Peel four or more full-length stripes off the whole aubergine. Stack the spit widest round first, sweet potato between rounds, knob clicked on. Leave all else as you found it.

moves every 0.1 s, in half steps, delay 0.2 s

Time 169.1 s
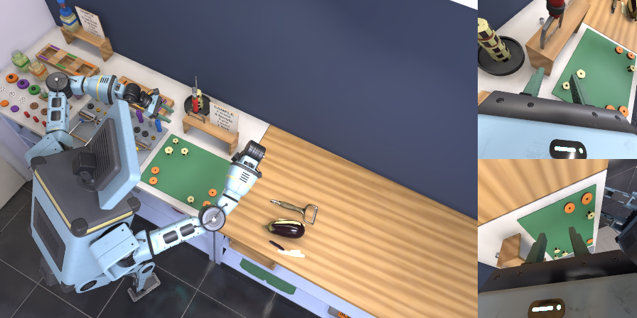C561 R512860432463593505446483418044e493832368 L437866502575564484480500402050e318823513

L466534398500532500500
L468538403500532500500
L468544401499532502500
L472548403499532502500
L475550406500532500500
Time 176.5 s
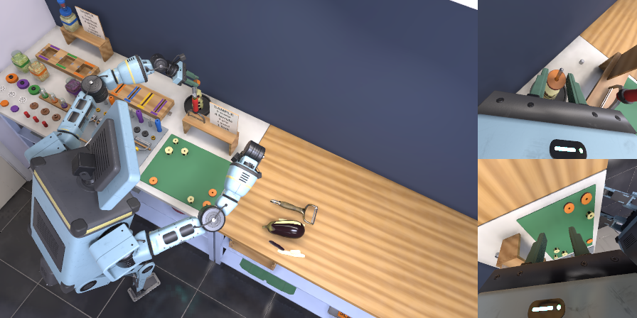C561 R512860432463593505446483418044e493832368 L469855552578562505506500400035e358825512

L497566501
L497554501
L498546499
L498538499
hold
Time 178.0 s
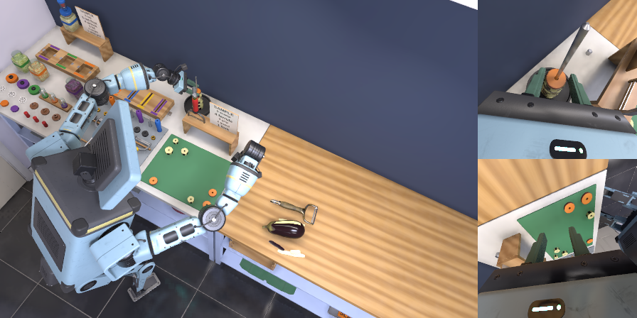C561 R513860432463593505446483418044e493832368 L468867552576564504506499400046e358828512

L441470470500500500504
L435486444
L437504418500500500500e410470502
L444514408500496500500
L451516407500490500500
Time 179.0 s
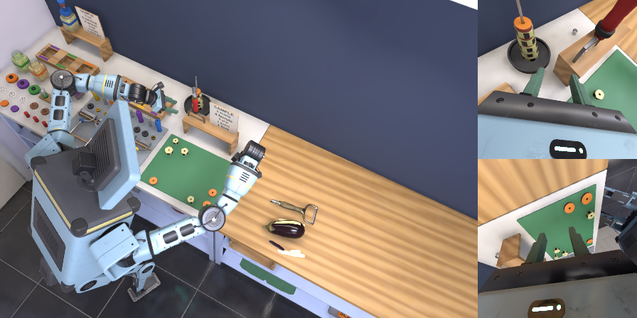C561 R513860432463593505446483418044e493832368 L443866519575564517523499403050e326818514

L488516427500460500500
L487520418500454500500e572500505
L486528411500448500500e607494500
L487540409500446500500
L484550415500446500500
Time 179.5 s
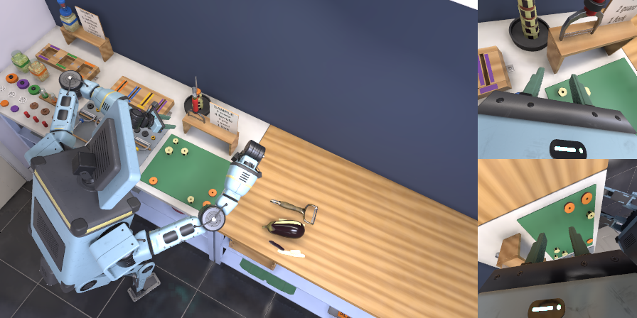C561 R512860433463593505446483418044e493832368 L439872498562564545559500419050e341819514

L486556426500452500500
L487558440500458500500e622532459
L490546458502470501500e590508463
L493528475502482501500e559490469
L496514489500490500500e529490484
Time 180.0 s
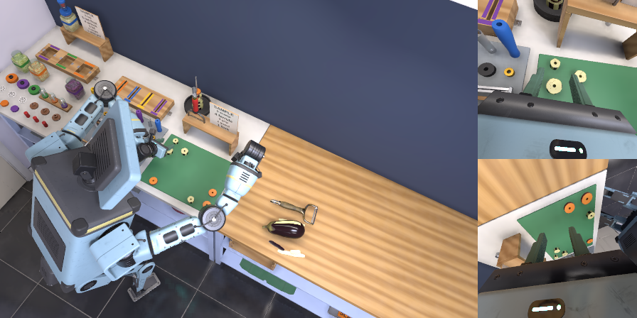C561 R513860432463593505446483417044e493832368 L435886480540564566586499449050e374825506

hold
hold
hold
hold
L502512505
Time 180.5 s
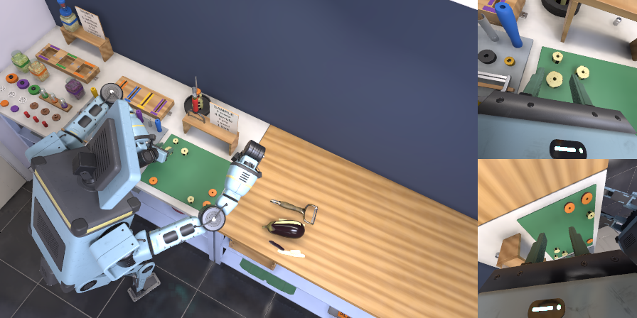C561 R512860433463593505446483418044e493832368 L434887478537564568588499452050e378824503

L503524512
L504534515
L503536512
L502532505
L501526503500500500495
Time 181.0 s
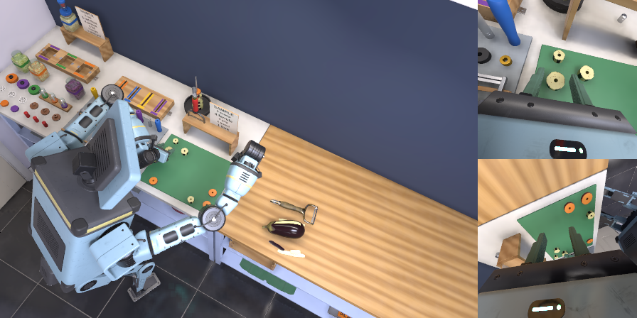C561 R513860433463593505446483418044e493832368 L435894481537564567588499452050e377828504

L500514500
hold
L500500500500500500495
hold
L500500500500500500495
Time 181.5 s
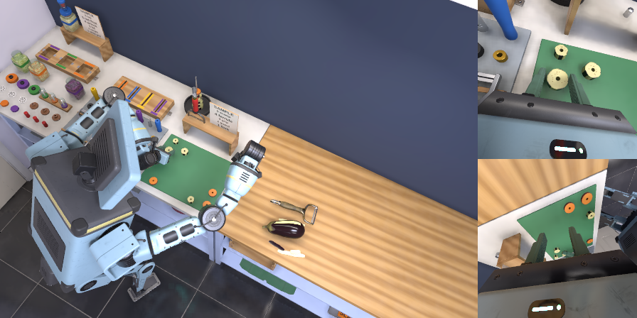C561 R513860432463593505446483418044e493832368 L435898481537564568588499452040e378830504

hold
L500500500500500500495
hold
L500500500500500500495
L500498500500500500504
L500486500
L501470503e495474502
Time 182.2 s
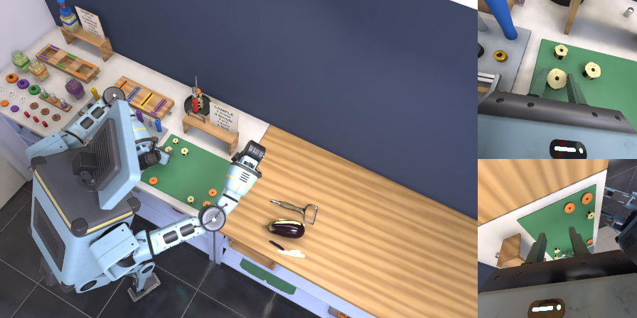C561 R513860432463593505446483418044e493832368 L435897481537564567588499452036e378830504

L502446510500504500500e478454510
L507426525500512500500e453444519
L512420549499520502500e423444528
L515422567500528500500e397448532
L517424577498538499500e374456529
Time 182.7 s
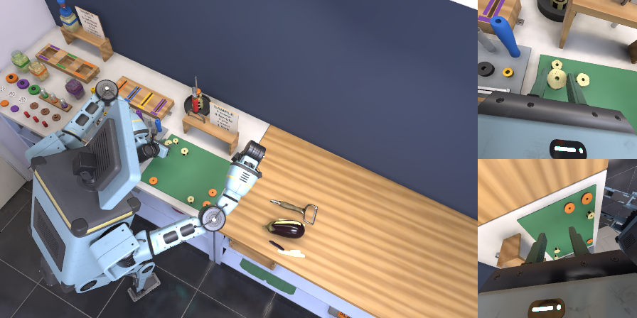C561 R513860432463593505446483418044e493832368 L437882487542564564584500445036e368819508

L519424578498544499500e375464518
L518428575500544500500
L518424573500544500500
L517424573500544500500
L516428570500544500500
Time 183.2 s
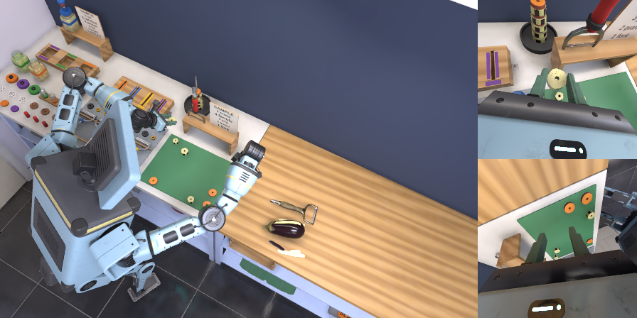C561 R513860432463593505446483418044e493832368 L442861508563565543557500418036e337810513

L515434565501540498500e464486493
L514440558501536498500
L517444557500534500500
L522446564502532501500e524512506
L531450570502530501500e542524509
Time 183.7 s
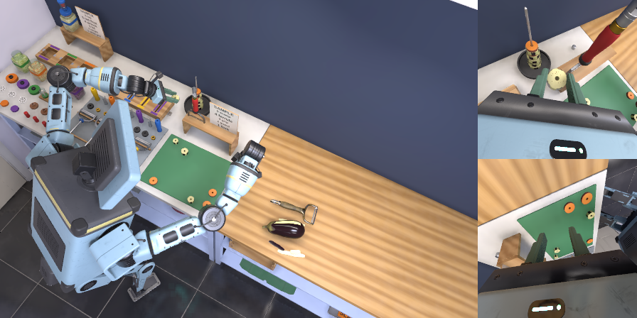C561 R512860432463593505446483418044e493832368 L447843526574564518524499403036e328808512

L544462574501522498500e569516508
L557476575501514498500
L564492569
L567506562502502501500
L555510545
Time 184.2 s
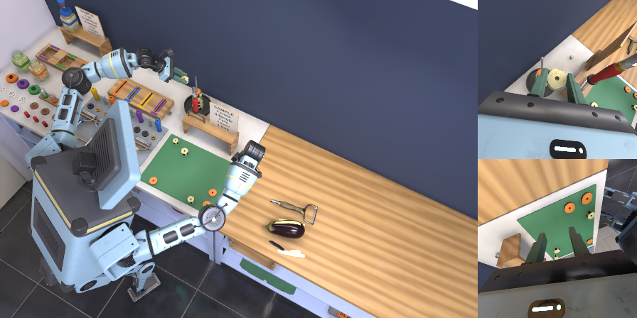C561 R513860432463593505446483418044e493832368 L460834545577564504506499400036e348812512

L536508528
L517502516
hold
L500500500
hold
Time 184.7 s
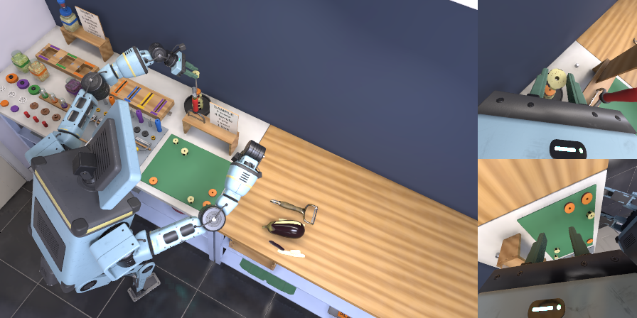C561 R513860432463593505446483418044e493832368 L469836552577564504506499400036e362815509

hold
L500506500
L500514500
L499520502
L501524503
L502534501
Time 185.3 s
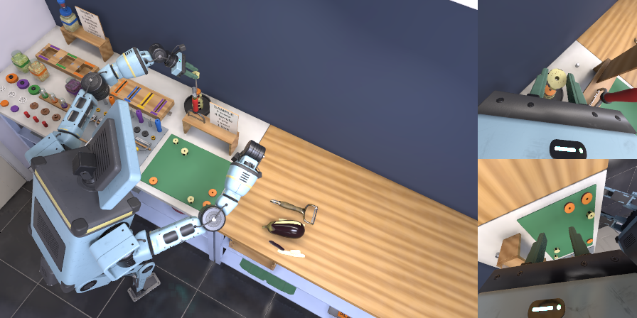C561 R513860432463593505446483418044e493832368 L469838552577564504506500400036e361816510

L500546500
L499568502
L499588502
L500592500
L500586500
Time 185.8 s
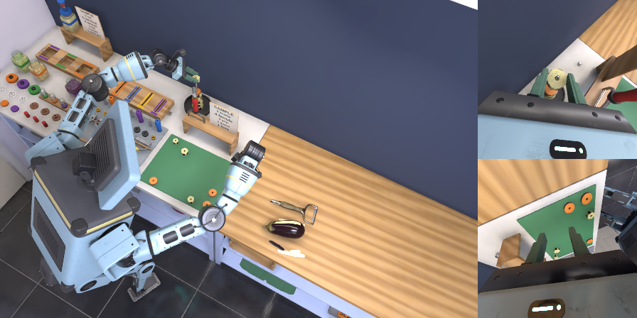C561 R512860432463593505446483418044e493832368 L469848552577563505506500400036e359822511

L500570500
L500556500
L498544499
L497538501
L499530502
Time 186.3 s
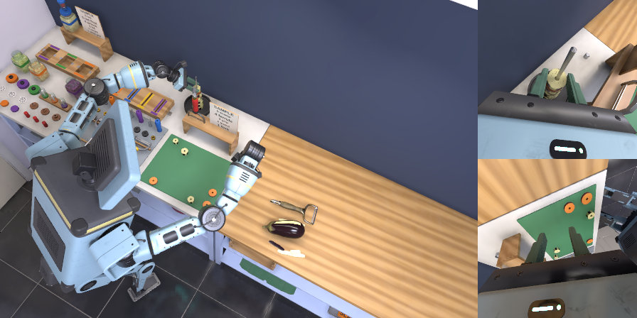C561 R512860432463593505446483418044e493832368 L469864552577563505506500400036e358829512

hold
hold
hold
L500516500
L498504499499500506510
L498500499
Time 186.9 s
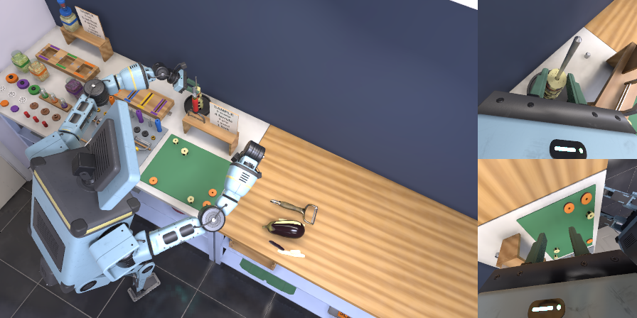C561 R512860432463593505446483418044e493832368 L469865552578562505506500400036e358829512

hold
hold
L500498500
L491494501
L479486498e478482506
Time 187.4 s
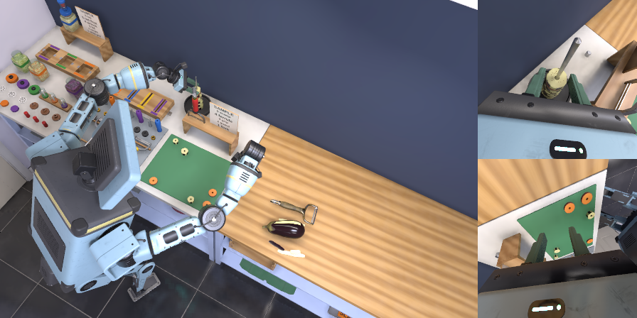C561 R512860432463593505446483418044e493832368 L469865552577564505506500400046e359828512

L462474488
L447468471498500499505
L444486443
L450502420500502500500
L455510407500506500500
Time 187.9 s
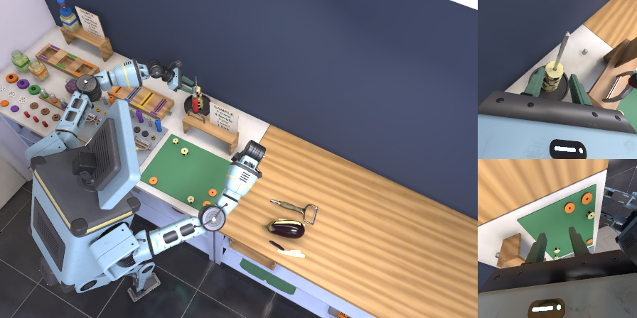C561 R513860432463593505446483418044e493832368 L459859547577564505507499400051e343823515

L457510403500510500500
L458514401499520502500e444498498
L459518397499528502500e451504496
L462518396498536499500e462514497
L463520395498540499500
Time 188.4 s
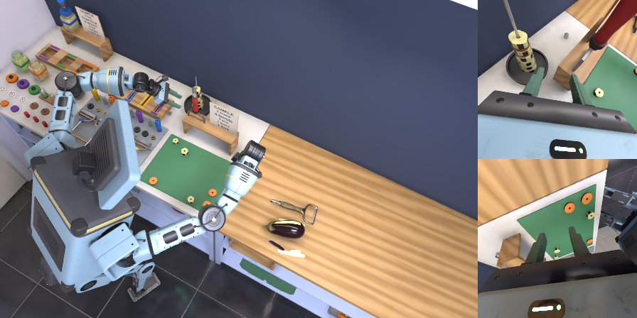C561 R513860432463593505446482418044e493832368 L446862522577564497496500400051e326821514

L465526395500542500500
L467528394500544500500
L469532395499544502500
L473534397499542502500
L473534397498542499500e507514503
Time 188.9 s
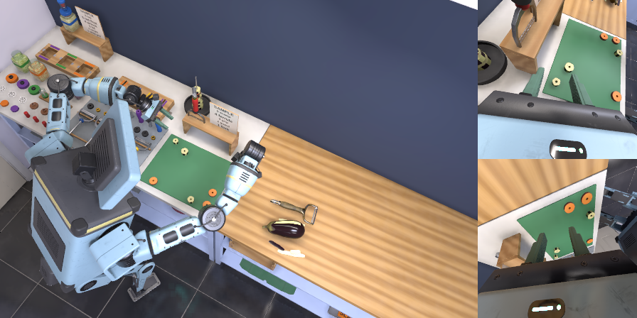C561 R512860432463593505446483418044e493832368 L436868493570564469459500409051e320827514

L473536397498542499500
L473536397500542500500
L472534399500542500500
L471536400500540500500
L471536400499540502500e546512505
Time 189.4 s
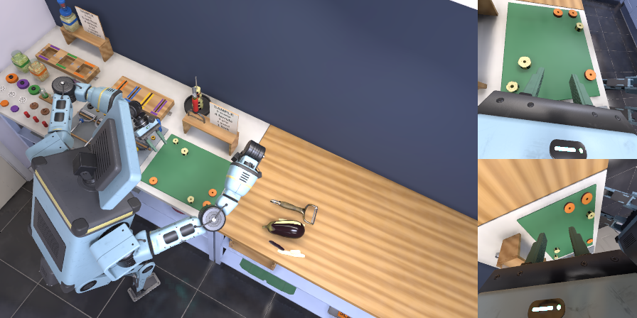C561 R513860432463593505446483418044e493832368 L427878465553564444427500432051e325832515

L473532410499538502500
L477528422500532500500
L483522445500522500500
L490512467500514500500
L495504487
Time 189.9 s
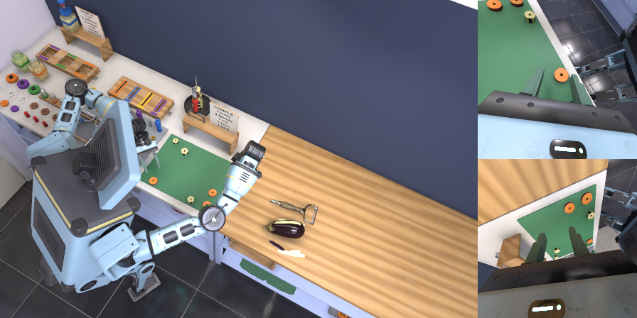C561 R513860432463593505446482418044e493832368 L419887440530564429408500461051e337835515

hold
L500500500
hold
hold
L503510497
L506522492
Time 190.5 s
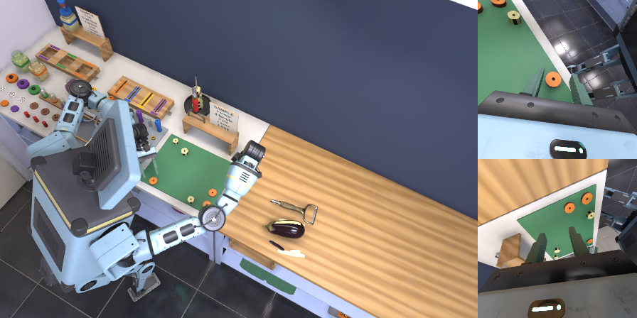C561 R513860432463593505446483418044e493832368 L419888438528564429407500463051e338836515

L507534488
L507540488
L504534491
L502524496
L500514500
